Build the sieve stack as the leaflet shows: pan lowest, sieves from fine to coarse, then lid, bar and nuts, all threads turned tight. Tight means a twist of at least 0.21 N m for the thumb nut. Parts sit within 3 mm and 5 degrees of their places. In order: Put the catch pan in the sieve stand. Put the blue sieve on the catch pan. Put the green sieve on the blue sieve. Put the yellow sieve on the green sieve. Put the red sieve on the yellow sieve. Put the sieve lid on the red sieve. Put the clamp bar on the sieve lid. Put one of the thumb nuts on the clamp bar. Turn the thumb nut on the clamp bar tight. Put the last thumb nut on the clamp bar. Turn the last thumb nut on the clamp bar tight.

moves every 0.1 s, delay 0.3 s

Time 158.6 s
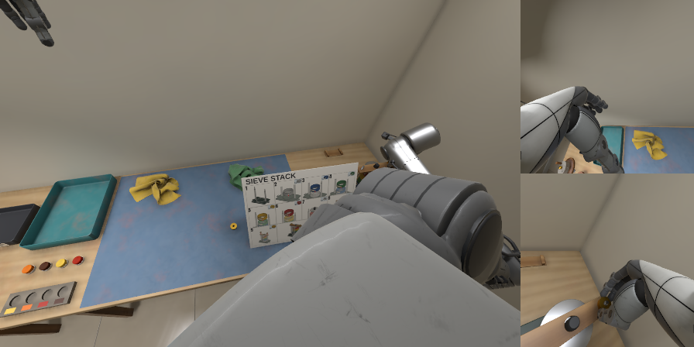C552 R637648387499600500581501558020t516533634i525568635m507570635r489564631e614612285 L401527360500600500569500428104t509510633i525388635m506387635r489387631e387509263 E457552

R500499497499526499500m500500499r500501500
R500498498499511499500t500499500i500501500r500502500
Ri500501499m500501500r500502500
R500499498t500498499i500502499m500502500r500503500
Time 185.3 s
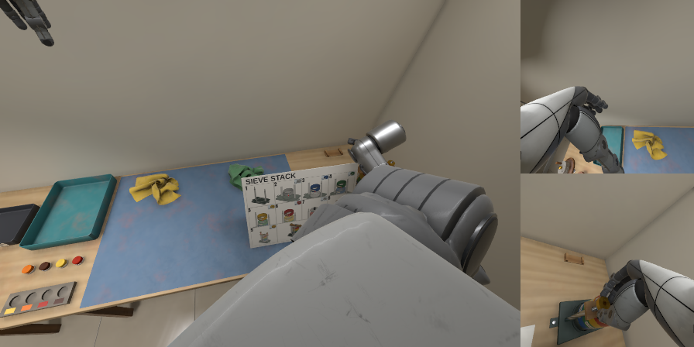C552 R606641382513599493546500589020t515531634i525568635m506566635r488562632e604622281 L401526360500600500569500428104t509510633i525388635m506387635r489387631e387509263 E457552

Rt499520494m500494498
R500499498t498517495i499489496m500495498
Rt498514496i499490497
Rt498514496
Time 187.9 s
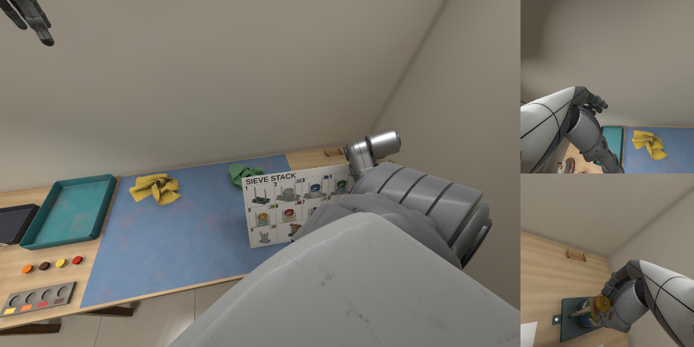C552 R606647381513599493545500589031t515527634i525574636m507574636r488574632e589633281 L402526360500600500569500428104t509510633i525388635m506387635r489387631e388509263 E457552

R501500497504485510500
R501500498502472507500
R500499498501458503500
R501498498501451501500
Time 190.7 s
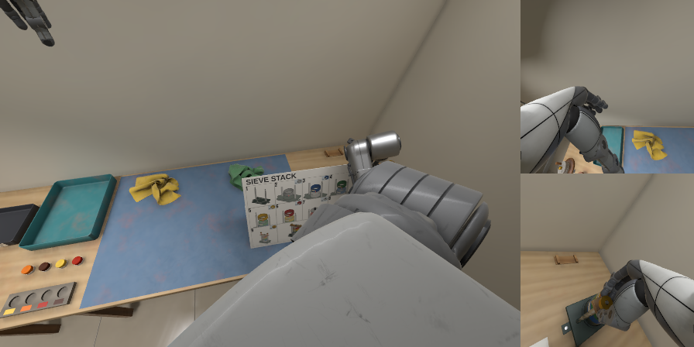C552 R606648380500600500558500581023t515531634i525570635m507571635r488566632e587634279 L402527359500600500569500427104t509510633i525388635m506387635r489387631e388509263 E457552

R500498498501441501500
R500498499501441501500i500501500r500504500e553448506
R500498499500441502500t500501500i500499500m500499500r500499500e544450521
R500497499500441502500t501504500i500496500m500496500
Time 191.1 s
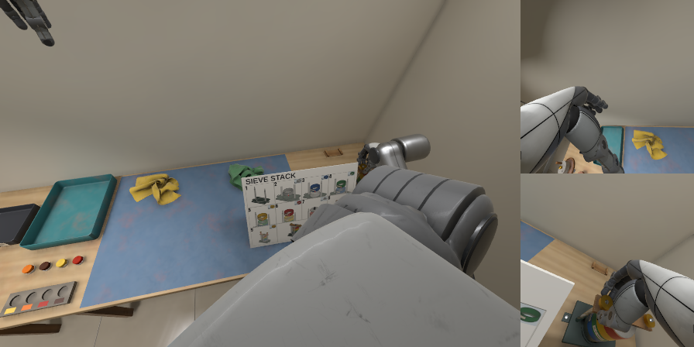C552 R605648381501600499483501598028t515529634i525572635m507573635r488569632e609618272 L402526360500600500569500427104t509510633i525388635m506387635r489387631e387509264 E457552

R500497499500442502500r500498500e522464544
R500497499500448502500t500500501i499497500m500496500
R500497500500459502500t500503500i499499500m500501500r500498500
R500497499500490501500t501511497i499497499m500500499
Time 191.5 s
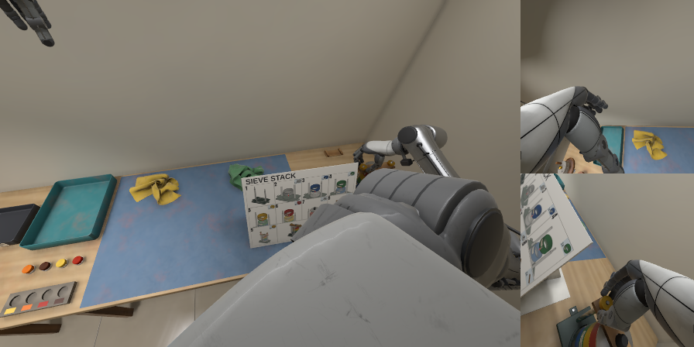C552 R605648380501600499416501554023t515531634i525569635m507571635r488568632e623600283 L401527360500600500569500427104t509510633i525388635m506387635r489387631e387509263 E457552

R500498498500522500500t501517495i499493498m500498499
R500498497500544500500t501517495m500497499
R499498498500554500500t501516495i499490497m500496499r500499500e487526459
R499498498500558500500t501515496m500495499e477535462
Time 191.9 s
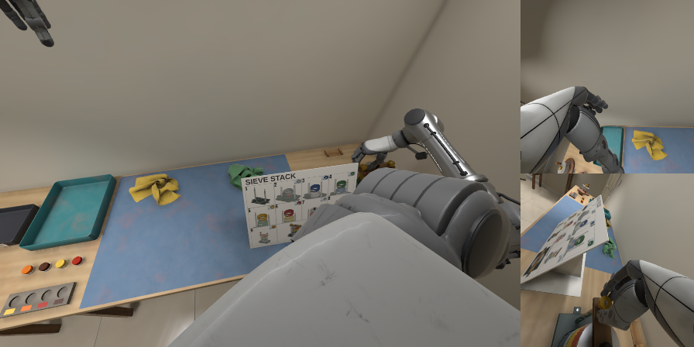C552 R605648380500600500407500538021t516532634i525569635m507570634r488566632e625597286 L401527359500600500569500427104t509510633i525388635m506387635r489387631e387509262 E457552

R498498499501559499500t501515496r500499500
R498498500501559499500t501514496e455550484
R499498499501559499500t501515495
R499498499501560499500t501514496
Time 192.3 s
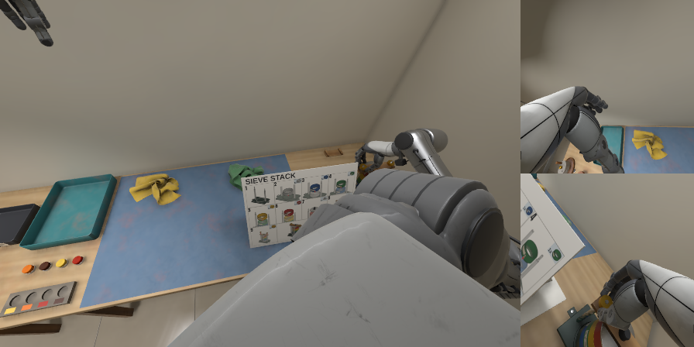C552 R605648380500600499461501592020t516533634i525569635m507569635r488565632e617609272 L401526360500600500569500428104t509510633i525388635m506387635r489387631e387509263 E457552

R499498499500559499500t500510497i499493498m500497499
R499498499500553499500t500503499i500498499m500499499
R499498499500543498500t500499500i500501500m500501500
R499498499500526498500r500501500
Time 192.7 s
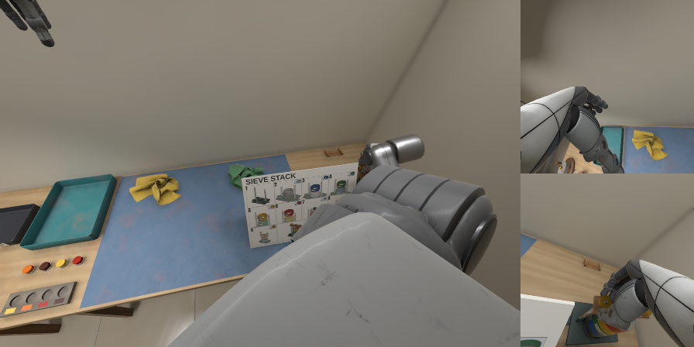C552 R606648380499600500532501595020t516533634i525569635m507569635r488565632e601625272 L401527360500600500569500428104t509510633i525388635m506387635r489387631e387509263 E457552

Rm500501500r500502500
R500499498499502499500t500499500i500501500m500501500r500502500
Rt500498500i500503500m500503500r500504500
Rt500497500i500503500r500503500
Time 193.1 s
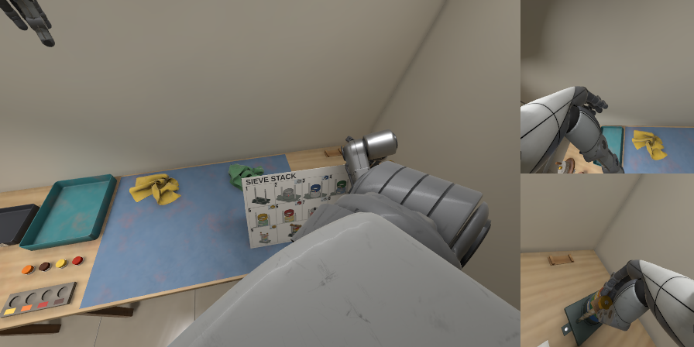C552 R606648380500600501574500567024t515531634i525570635m507571635r488566632e584635283 L402527359500600500569500427104t509510633i525388635m506387635r489387631e388509263 E457552

R500498499500496500500t500498500m500501500
R500498500500490500500r500503500
R500499499500475500500r500505500
R500499498500459500500i499500500
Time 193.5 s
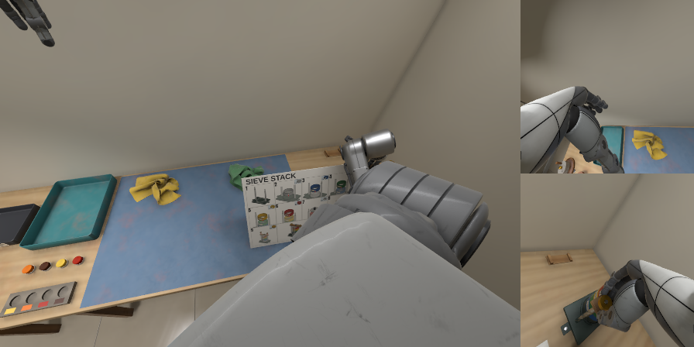C552 R605648380500600500573500568029t515528634i526574635m507574635r488569632e584635283 L402527360500600500569500428104t509510633i525388635m506387635r489387631e388509263 E457552

R501498497500449501500m500501500
R501498498500447501500
R501498498501447502500e553455488
R501498499501447502500
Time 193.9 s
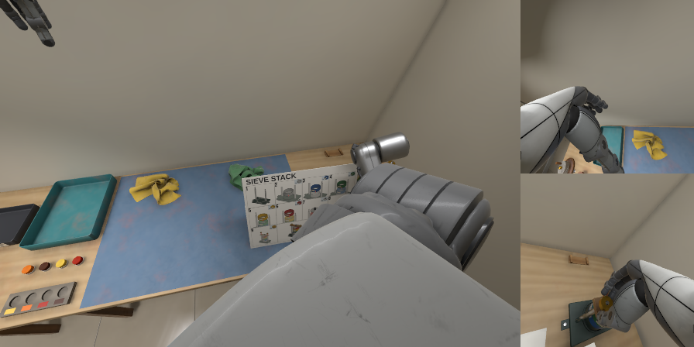C552 R605648381501600499531501595029t515528634i525574635m507573635r488574632e598627274 L402527359500600500569500427104t509510633i525388635m506387635r489387631e388509263 E457552

R500498499501446502500e544451510
R500498499501446502500t500501500i500499500m500499500r500498500
R500497499500447502500t501504500i500496500m500496500r500495500e525463534
R501497499500448502500i500495500m500495500r500494500
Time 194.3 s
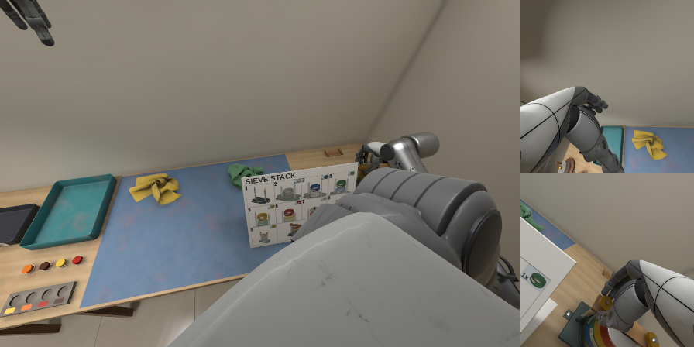C552 R605648381501600499457502590030t515528634i525574635m507574635r488574632e618607273 L401526360500600500569500427104t509510633i525388635m507387635r489387631e387509263 E457552

R500497499500452502500t501504500i500495500m500495500
R500497499500459501500i500499500m500501500r500497500
R499497499500486501500t501509498i500497499m500500499
R500498499500517500500t501515495i499494497m500498498
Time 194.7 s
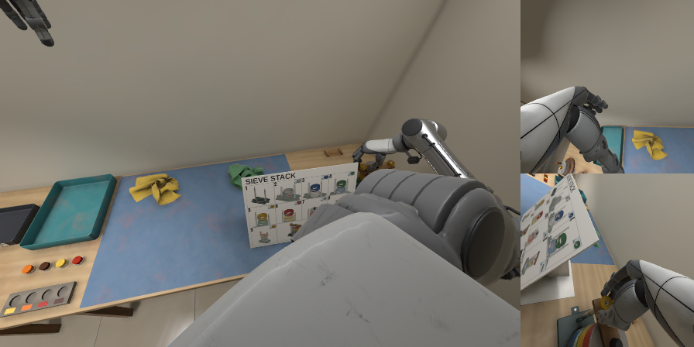C552 R605648380501600500408501540023t515530634i525569636m507570635r488568632e626595287 L401526360500600500569500427104t509510633i525388635m506387635r489387631e387509263 E457552

R500499498500542500500t501517495i499493498m499497499
R499498497500553500500t501517495i499491497m499496499r500499500e490523458
R499498498501558500500t501516495r500498500e481532459
R498498499501559500500t501515496i499490497m500495499e471542468
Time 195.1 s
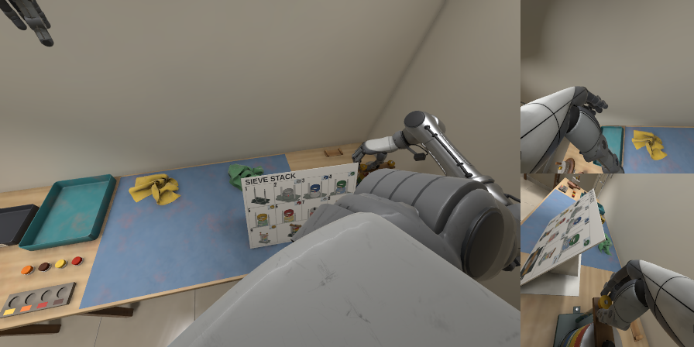C552 R606648380501600499409501541021t516532634i525570635m507570634r488567632e626593288 L401527359500600500569500427104t509510633i525388635m507387635r489387631e387509262 E457552

R498498500501559500500t501515496
R498498500501559499500t501515496e450556495
R498498499501560499500t501516495
R498498499501559499500t501513496i499492498m500498499
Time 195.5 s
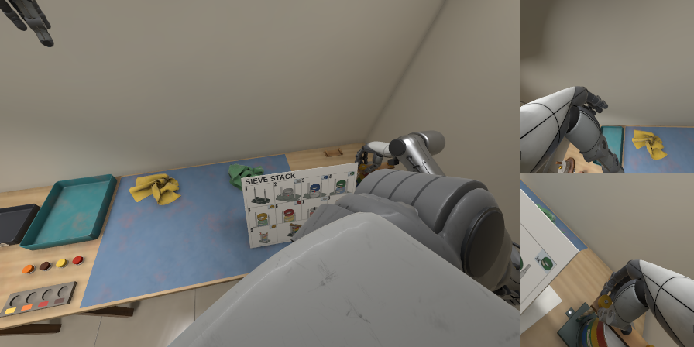C552 R606648381500600498467501594020t516532634i525569635m506569635r488565632e620605272 L401526360500600500569500428104t509510633i525388635m506387635r489387631e387509263 E457552

R498498500500554498500t500506498i499497499m500499499
R498498500500545498500t500499500i499500500m500500499
R499498499500517499500i500501500m500501500r500501500
R500498499500484499500r500502500
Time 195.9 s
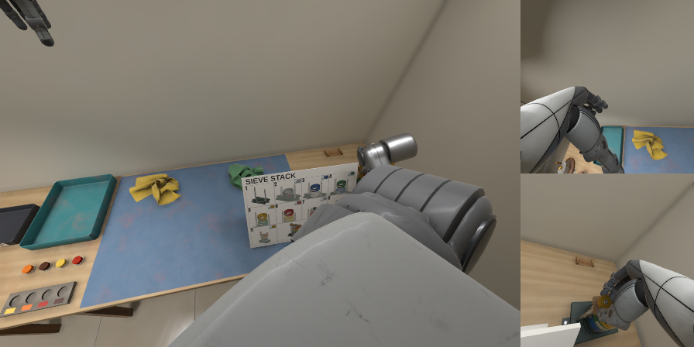C552 R606648380499600500546501589021t516532634i525569635m506569635r488565632e599626274 L401526360500600500569500428104t509510633i525388635m506387635r489387631e387509263 E457552

R501498498500459499500t500499500i501502500r500502500
R502498497500447500500t500498500i500503500m500502500r500503500
R502498497500442501500t500498500i500502500
R500498499500441501500m500502500r500502500
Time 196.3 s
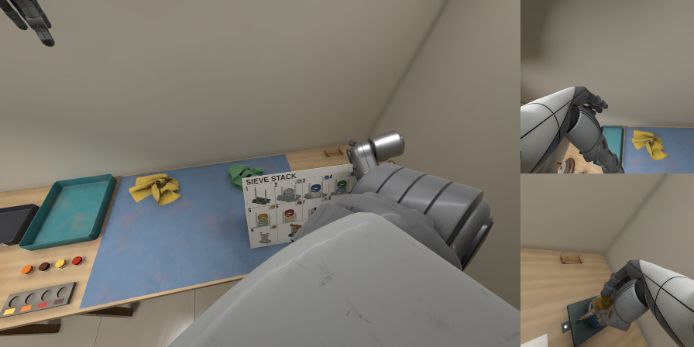C552 R606648381501600499546500589025t515530634i525571635m506570635r488567632e596628275 L402527359500600500569500427104t509510633i525388635m506387635r489387631e388509263 E457552

R499498500501441502500r500505500e551442506
R500498499501441502500t500502500m501500500r500499500e541447520
R500498499501442502500t501505500i500496500m501496500
R500497499500442502500t501505500e519465546
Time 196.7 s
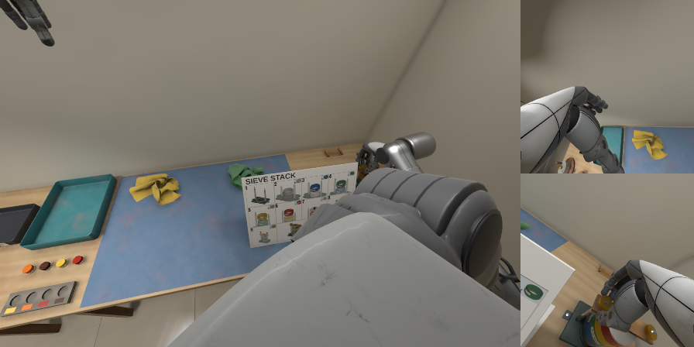C552 R605648381502600498466502594028t515528634i525573635m506573635r488570632e619606272 L402526360500600500569500427104t509510633i525388635m506387635r489387631e387509264 E457552

R500497499500447502500t500501500i500496500m500496500
R500497500500455502500t500505499i499499500m499500500r500498500
R499497500499483501500t501512497i499497499m500499499
R499497499499516501500t502518495i499493498m500497499
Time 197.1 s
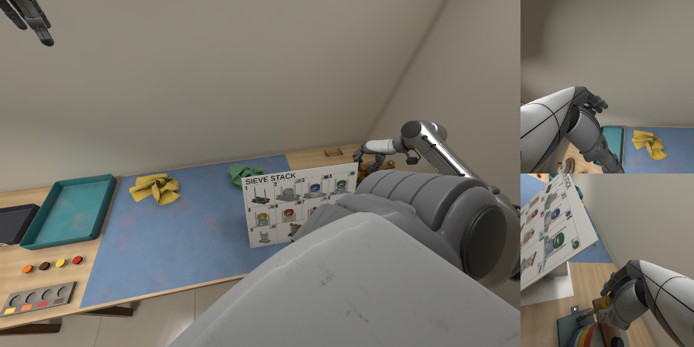C552 R605648380501600500409501542023t515530635i525569635m507570635r488568632e627592286 L401526360500600500569500427104t509510633i525388635m506387635r489387631e387509263 E457552

R500498497500541500500t501517495m500497499
R499498497500553500500t501518495i499491498m500496499r500498500e493520457
R499498498501558500500t501516495
R498498499501560500500t501515496e474541466
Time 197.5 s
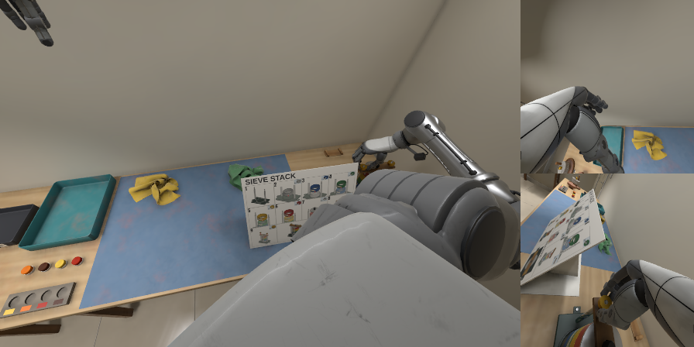C552 R605648380500600499413501549020t516533634i525569635m506569635r488566632e628592284 L401526359500600500569500427104t509510633i525388635m506387635r489387631e387509262 E457552

R498498499501559499500t501513496i498492497e461554478
R498498500501560499500t500512497
R498498500501560499500t500511497i499493498m500496499
R499498500501560499500t500509498i499494499m500497499
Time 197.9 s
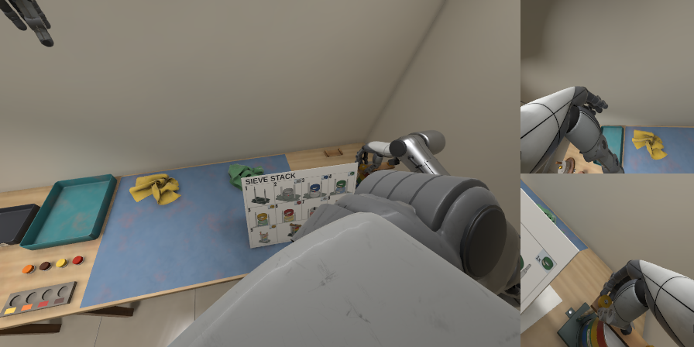C552 R606648380500600498476502597020t516533634i525569636m507569635r488564632e618607270 L401526360500600500569500428104t509510633i525388635m506387635r489387631e387509263 E457552

R499498499501554499500t500504499i500498500m500499500
R499498499500546498500t500501500i500501500m500501500
R499498499500530499500t500500499r500501500
Ri500501500m500501500r500502500
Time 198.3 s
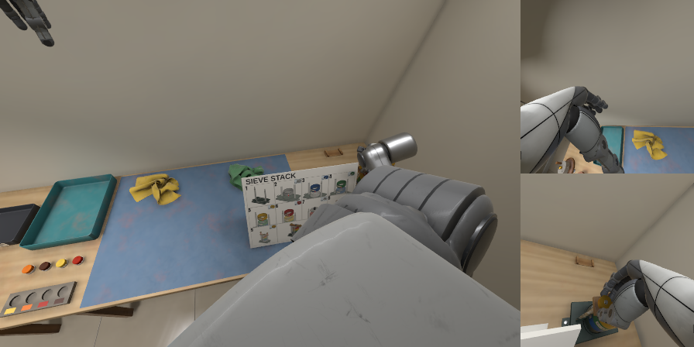C552 R606648381499600500547501588021t515532634i525569636m507569635r488564632e603623273 L401526360500600500569500428104t509510633i525388635m506387635r489387631e387509263 E457552

R500499498499503499500t500500499i500501500m500501500r500502500
R500499498499501499500t500499500i500503500m500503500r500503500
Rt500497500r500503500
hold
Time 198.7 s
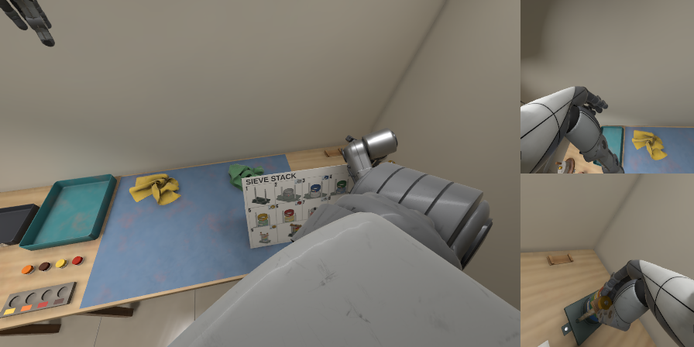C552 R606648380500600500574500567024t515530634i525571636m507571635r488566632e591632281 L402527359500600500569500427104t509510633i525388635m506387635r489387631e388509263 E457552

R500498500r500504500e484509506
Rr500506500e467517512
Re456520515
Re454518517
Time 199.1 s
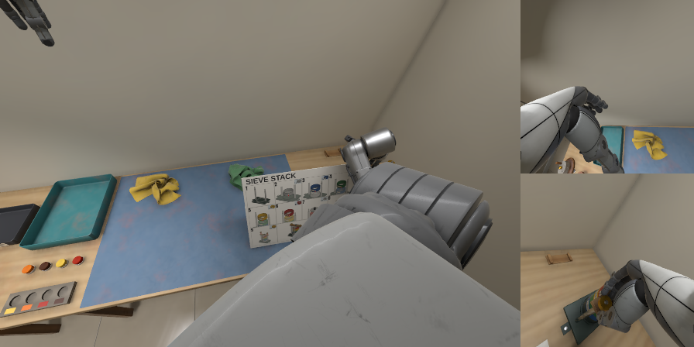C552 R606648381500600499574500567029t515528634i525573636m507573635r488569632e591632282 L402526360500600500569500428104t509510633i525388635m506387635r489387631e387509263 E457552

Re453515519
R500500498e463510516
Re481504509
hold
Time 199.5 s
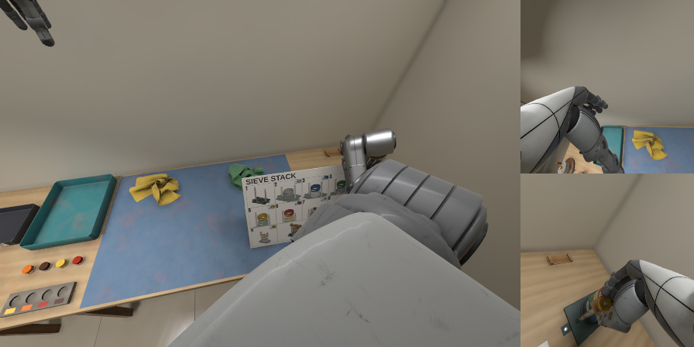C552 R606647381500600500574501567029t515528634i525573636m507573635r488575632e571640289 L402527360500600500569500428104t509510633i525388635m506387635r489387631e388509263 E457552

hold
R500499498
hold
R499499499501496500500
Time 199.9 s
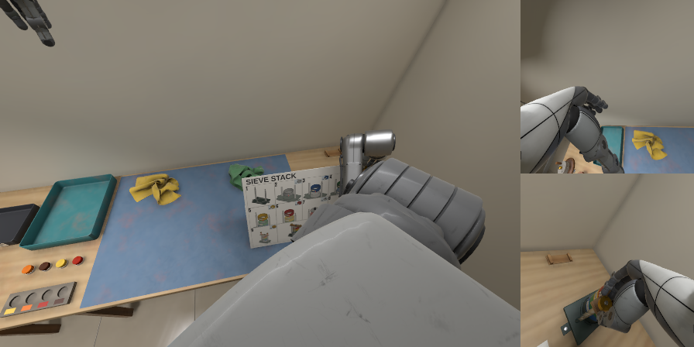C552 R606648381500600499574500567029t515528634i525573636m507573635r488575632e566641291 L402527359500600500569500427104t509510633i525388635m506387635r489387631e388509263 E457552

R499499499501491500500
R500499498500477500500
R501498498500460500500
R501498498501449501500
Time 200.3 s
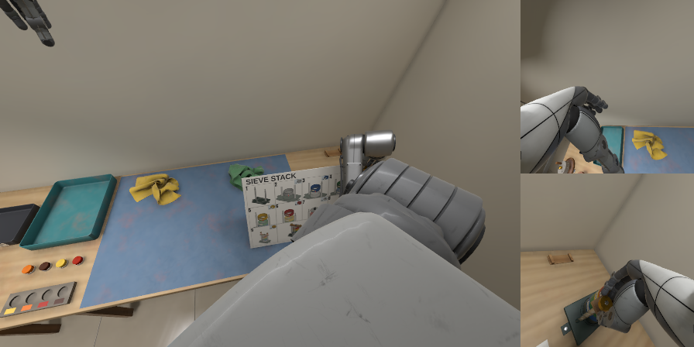C552 R606648381500600500572500569029t515528634i525573636m507573635r488575632e566641290 L402527359500600500569500428104t509510633i525388635m506387635r489387631e388509263 E457552

R501498498501447501500
R501498498501446501500
R500498499501446501500e556465493
R500498499500446502500
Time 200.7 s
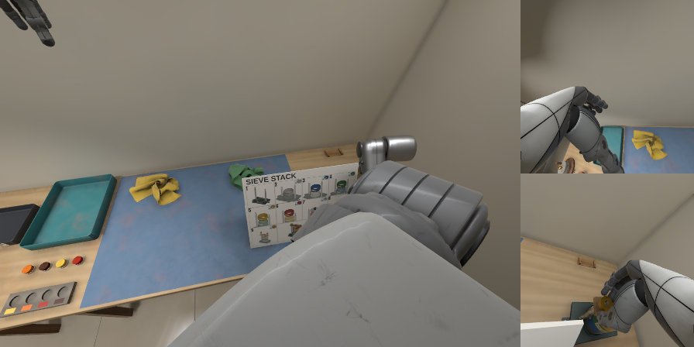C552 R605648381501600499515501599029t515528634i525573636m507573635r488575632e586634279 L402526359500600500569500427104t509510633i525388635m506387635r489387631e387509263 E457552

R500497499500446502500e544463516
R500497499500446502500
R500497499501446502500i500499500m500499500r500499500
R500497499500446502500t500503501i500495500m500495500r500495500e522468542
